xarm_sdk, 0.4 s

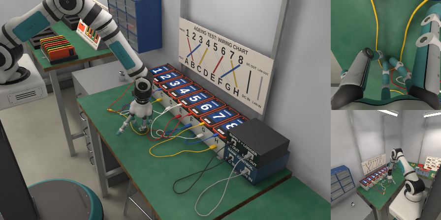R 499 -233 21, -8 16 -98, 47 -87 -18, 18, tips 0 -17 147, 109 -35 133, 10 14 147, -10 14 147, -109 -36 133. Base. Camera 35 -1236 861, 43 71 -57, 85 -52 -1
arm.set_servo_cartesian([498.8, -233.0, 21.0, -169.9, -0.1, 28.3])
arm.set_gripper_position(98)
arm.move_thumb(0.0, -17.4, 146.8)
arm.move_index(109.0, -35.4, 132.6)
arm.move_middle(9.9, 13.7, 146.8)
arm.move_ring(-10.1, 13.8, 146.7)
arm.move_little(-109.0, -35.6, 132.6)
base.move(0.0, 0.0, 0.0)

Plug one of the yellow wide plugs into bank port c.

arm.set_servo_cartesian([472.8, -253.4, 15.1, -169.9, -0.1, 28.3])
arm.set_gripper_position(100)
arm.move_thumb(0.0, -17.3, 146.8)
arm.move_index(113.4, -36.8, 128.3)
arm.move_middle(9.7, 13.7, 146.8)
arm.move_ring(-10.0, 13.6, 146.8)
arm.move_little(-112.7, -36.7, 128.9)
